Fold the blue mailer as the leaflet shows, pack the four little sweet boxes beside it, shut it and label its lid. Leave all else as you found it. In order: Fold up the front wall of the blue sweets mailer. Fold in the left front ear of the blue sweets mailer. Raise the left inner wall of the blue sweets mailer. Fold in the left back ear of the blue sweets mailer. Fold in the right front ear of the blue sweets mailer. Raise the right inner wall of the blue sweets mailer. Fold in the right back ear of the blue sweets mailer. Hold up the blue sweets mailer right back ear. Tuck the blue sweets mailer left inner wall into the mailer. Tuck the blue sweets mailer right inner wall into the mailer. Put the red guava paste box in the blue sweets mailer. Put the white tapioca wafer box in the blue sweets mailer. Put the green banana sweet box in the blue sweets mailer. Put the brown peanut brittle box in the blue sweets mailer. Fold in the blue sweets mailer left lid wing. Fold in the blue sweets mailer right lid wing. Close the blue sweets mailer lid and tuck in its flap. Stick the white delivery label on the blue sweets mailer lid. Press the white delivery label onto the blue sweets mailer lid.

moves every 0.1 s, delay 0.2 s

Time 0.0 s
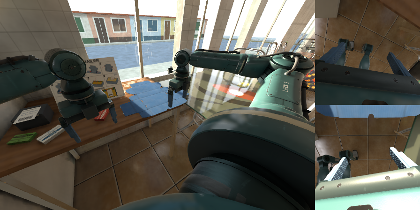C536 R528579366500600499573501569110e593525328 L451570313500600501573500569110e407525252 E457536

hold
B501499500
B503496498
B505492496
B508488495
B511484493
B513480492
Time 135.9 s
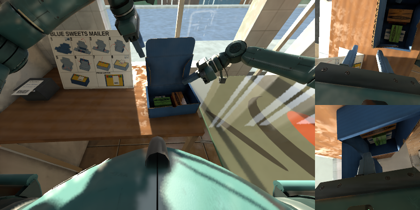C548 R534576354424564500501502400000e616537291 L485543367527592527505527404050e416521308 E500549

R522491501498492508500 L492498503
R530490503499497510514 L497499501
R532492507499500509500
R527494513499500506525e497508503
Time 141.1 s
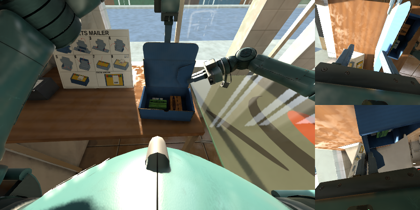C548 R536573353413549506493500400007e621545285 L511534362502598522494522403072e454508309 E500549

L499527489490500501500e496511504
L499530489491500501500
R500502503499501500495 L499530490492500501500
R500501502498501500495 L499528493493500501500
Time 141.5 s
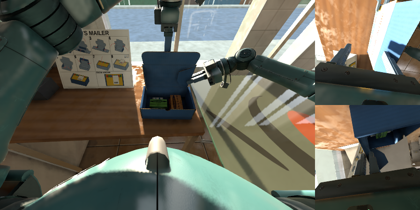C548 R536574353413550506494501400010e621545285 L511543356501600509493509401081e452512311 E500549

R500500502497501500495 L500526497494500501500
L500521501497500501497
hold
R500501501 L499509504
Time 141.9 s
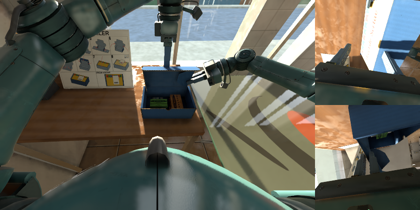C548 R536574354413550506494502400011e621545285 L511549354500600498493498400081e453516312 E500549

R500501501498501500500
hold
hold
hold
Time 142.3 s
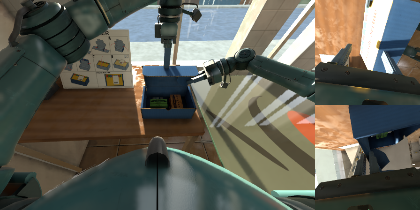C548 R536574354413550506494502400010e620545285 L511550354500600498493498400079e453516312 E500549

hold
R500502501
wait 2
L499513500502499500503
L499518497502498500500
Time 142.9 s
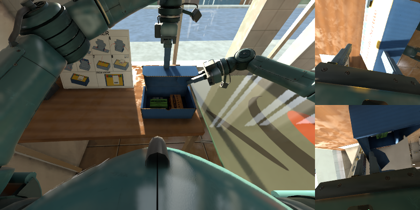C548 R536574354413550506494502400010e620545285 L511550354500600498493498400079e453516312 E500549

L499522494502497501500
R500501503 L500523494502496501500
L500523494502496500500
L500516494502497500500
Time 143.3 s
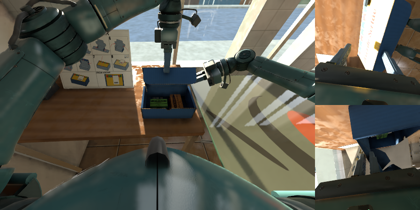C548 R536573354414550507493503400009e621545285 L511555351500600499497499400082e449519313 E500549

L500511496
L500508501501499500500
hold
hold
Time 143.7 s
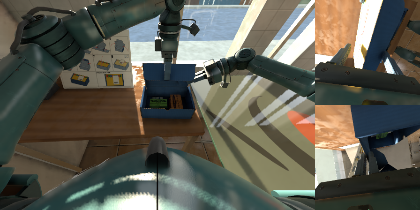C548 R536573354414550506494502400008e620545286 L511558348500600499500499400082e447521314 E500549

hold
R500501501498501500522 L499502494502500501475
R503499501498501500532 L499500487502501501500
R516490500 L499499490
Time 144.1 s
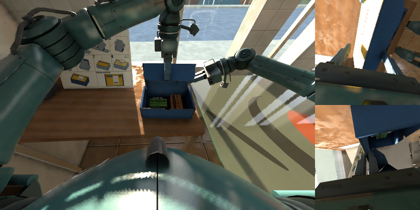C548 R536574354414550506494501400012e620545285 L511558347500600499500499400076e446521314 E500549

R531480498
R538478497
R534482500499499500461 L501500499500500500505
R519499515499497499500 L501504494
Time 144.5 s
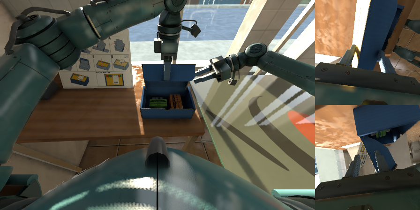C548 R547567353414550507493501400040e624543281 L511558345500600500499500400058e444521314 E500549

R503516530500496497500e479502529 L500508489500500500504e493501500
R490529531500496496500e474504532 L499514488
R486534523500497495500 L499516489
R482540513500498493500 L500513492
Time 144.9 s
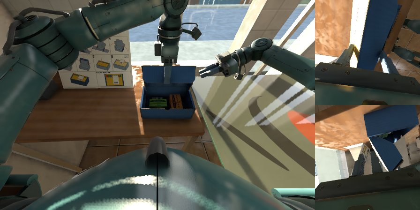C548 R550571362415553502498500400009e617543289 L511560341500600500499500400067e442521314 E500549

R477542505500499492500
R472536499500500494500
R468530497500501495500
R466527496500501496500
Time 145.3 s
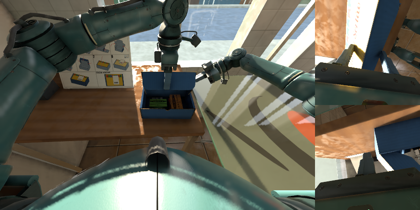C548 R541588365420560500500500400000e610548295 L511563339500600501499501400067e441523314 E500549

R468525495500500497500e489505508
R480516493500500498500
R493505493
R500500495
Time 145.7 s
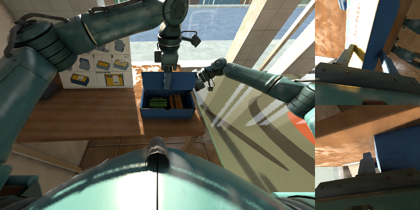C548 R528597363423564500500499400000e607550298 L511563339500600500499500400067e441523314 E500549

hold
hold
hold
hold
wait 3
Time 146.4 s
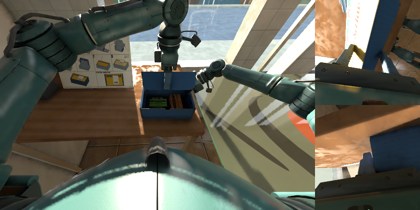C548 R528597362423564500499500400000e607550297 L511563339500600500499500400067e441523314 E500549

L499509498501500500500
L498516495502500500503
R500500500 L498520495504500500500
L499519496505500500500
L499519496506500500500
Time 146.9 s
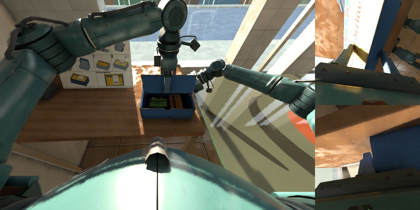C548 R528597362423564500499500400000e607550298 L511567337500600504499504400071e439525314 E500549

L499518497506500500505
L499518498506500500500
L500516499507500500497
L500514499506500500500
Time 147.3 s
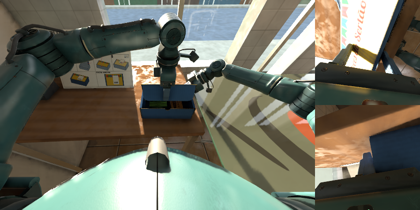C548 R528597362423564500499500400000e608550298 L510574336500599514499514401076e436527314 E500549

L500511499504500500500
L500508499
L500505499
L499504498
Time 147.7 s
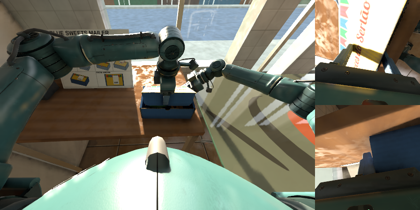C548 R528597362423564500499500400000e608550298 L511577335501598521499521402074e435528314 E500549

L499503496499500501516e501498500
L499505492e500499500
L500507488499500500525e499501500
L500512488
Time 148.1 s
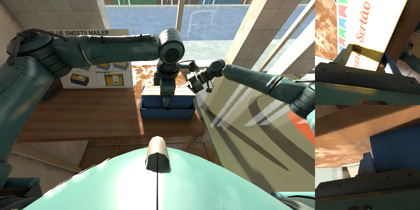C548 R528597362423564500499500400000e607550297 L510578333500598521499521402085e435528314 E500549

L500516489
L500518492
L500513495
L500510497
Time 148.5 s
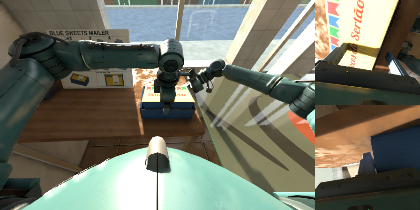C548 R528597362423564500499500400000e608550297 L510583329500598522499522402101e435530314 E500549

L500508499
L500505500
R500500501 L500501500
R502498505 L500491500
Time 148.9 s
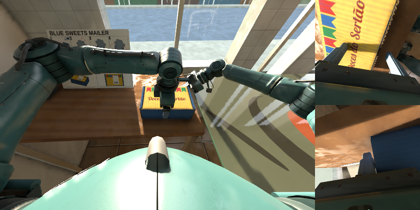C548 R528597362423564500499500400000e608550297 L510586328500598521499521402100e435532315 E500549

R506495508 L500479501499500500480
R519484508 L500462505494500500500
R531473505 L500454509490500500465
R537466504 L501461511492500500500
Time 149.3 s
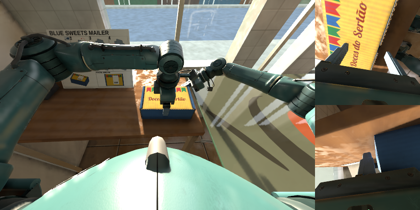C548 R532594364423564500499500400000e607549298 L510578329500598518499518402086e435528314 E500549

R537467501 L500475511
R536467495 L500488508
R536468488 L500496503
R535468485e519483481
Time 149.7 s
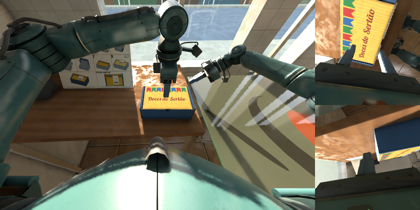C548 R548580364423564501499500400000e614543293 L510566333500599510499510401060e437524314 E500549

R532470486e516484482
R520481491e509492489
hold
hold
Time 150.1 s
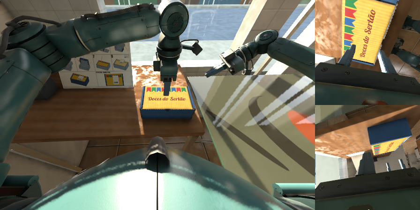C548 R560568359423564501499500400000e620538286 L510566333500599511499511401060e437524314 E500549

R499501500
hold
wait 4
B496501500
B485504500
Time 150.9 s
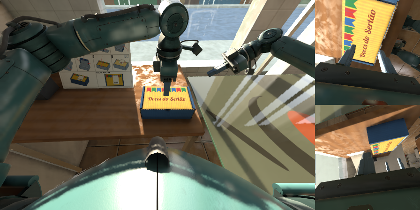C548 R560569359423564500499500400000e620538286 L510566333500599511499511401060e437524314 E500549

R499499499 B470507500
B456510500
B448512500
B447512500
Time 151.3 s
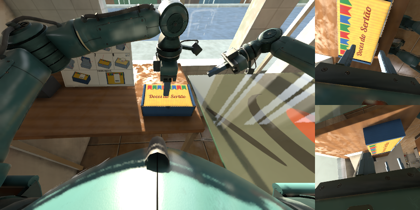C549 R560569359423564500499500400000e620538283 L510566333500599510499510401060e436524311 E500549

B452511499
B462509499
B477505500
hold
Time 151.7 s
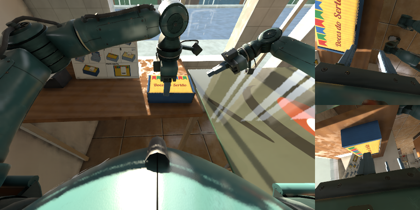C548 R560568359423564501499500400000e620538284 L510566333500599511499511401060e437524312 E500549

hold
hold
R500500499
hold
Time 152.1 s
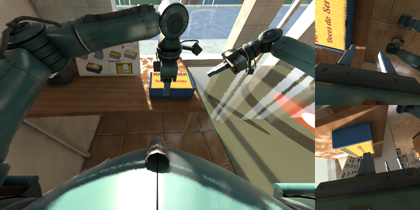C548 R560569359423564500499500400000e620538286 L510566333500599511499511401060e437524314 E500549

hold
hold
hold
L477502505504500500466
L455503510508500500500
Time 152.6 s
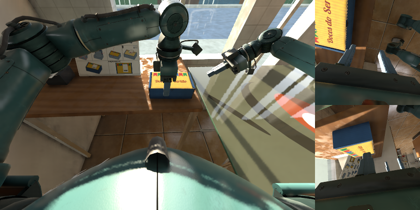C548 R560569359423564500499500400000e620538286 L510566333500599511499511401060e437524314 E500549

L443504513510500500500
L445504512510500500500
L446504512510500500500e448503479
L446503512509500500500
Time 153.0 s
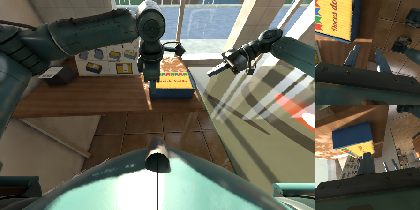C548 R560569359423564500499500400000e620538286 L492567337500598522499522402034e416526309 E500549

L445502513509499500500
L445503513510499501500
L446503512510500501500
L446503512510500500500
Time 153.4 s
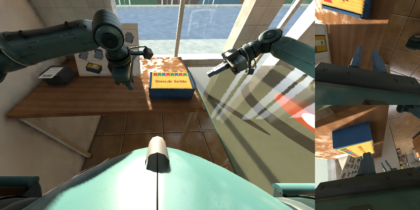C548 R560569359423564500499500400000e620538286 L469568343501593536500536407026e396529297 E500549

L445503512510500500500
L445503512510500500500
L446503512509499500500e472507457
L446502512510499500500e477504457
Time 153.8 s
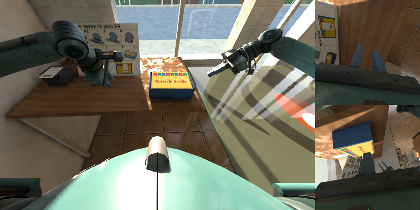C548 R560569359423564500499500400000e620538286 L445570348500587549500549413026e380533280 E500549

L446502513510500501500
L446502512510500500500
L445503512510500500500
L446503512510499500500
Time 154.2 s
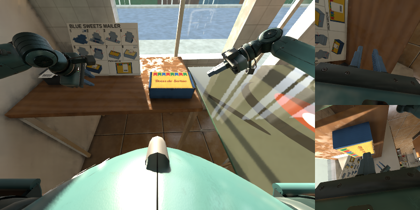C548 R560568359423564500499500400000e620538286 L422570353500579561500561421026e371535262 E500549

L445502512510499500500
L446502512510500500500
L445502512510500500500
L445502512510500500500
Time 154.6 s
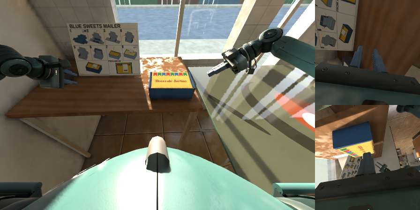C548 R560568359423564500499500400000e620538286 L399571358500569572500572431026e368537249 E500549

L445502512510499500500
L446503511510499500500
L446503511510500500500
L446502511510500500500
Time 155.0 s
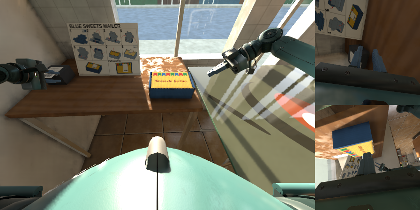C548 R560568359423564500499500400000e620538286 L375572363500558581501581442026e367538244 E500549

L450501511509500500500
L454501510508499501500
L465500508507499501500
L483500503
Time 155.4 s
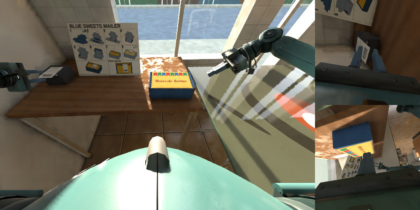C548 R560568359423564500499500400000e620538286 L353573368500546589501589454026e368539246 E500549

L497500501
hold
hold
hold
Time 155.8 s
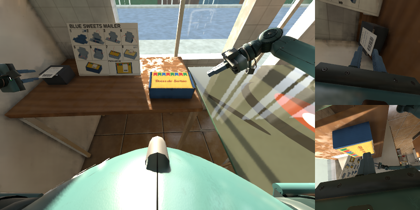C548 R560568359423564500499500400000e620538286 L346573369499542591501591458026e368539248 E500549

hold
L501500500
hold
L501500500
hold
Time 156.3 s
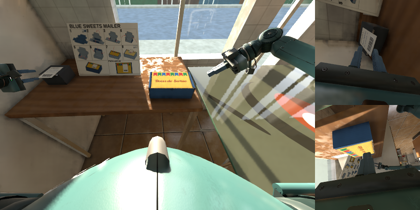C548 R560568359423564500499500400000e620538286 L347573369499542591501591458026e368539248 E500549

hold
L496513506
L493525512
L495524516
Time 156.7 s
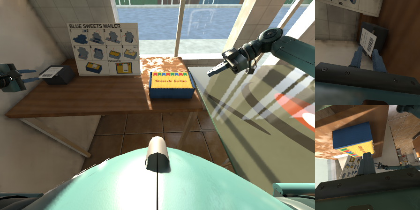C548 R560568359423564500499500400000e620538286 L347574370499542591501591458026e368540249 E500549

L498514516
L500506517
L500502517
L500500511
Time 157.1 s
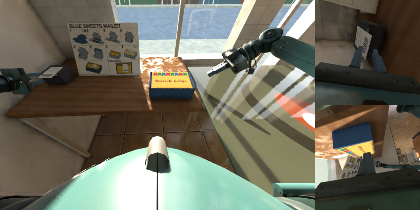C548 R560568359423564500499500400000e620538286 L345582376499542591501591458026e370544258 E500549

hold
hold
L500500500500500500474
hold
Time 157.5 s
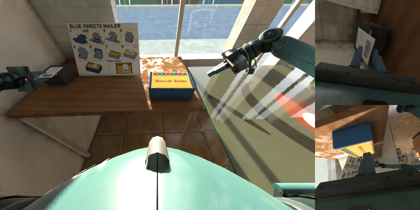C548 R560568359423564500499500400000e620538286 L345582380499542591501591458026e371544261 E500549

hold
hold
hold
hold
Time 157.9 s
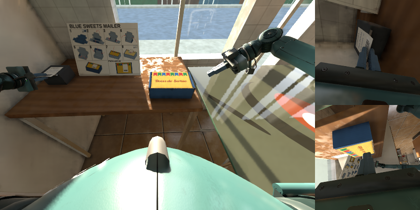C548 R560568359423564500499500400000e620538286 L345581380499542591501591458002e371544261 E500549

hold
L500503498
L500498499
L500488500
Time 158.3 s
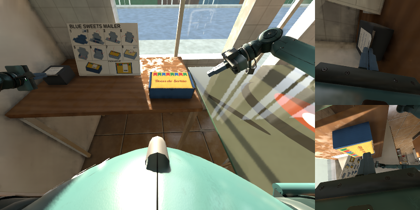C548 R560568359423564500499500400000e620538286 L345580380498540591501591460000e371544260 E500549

L500477502e499488502
L500468504
L503463504
L522476501
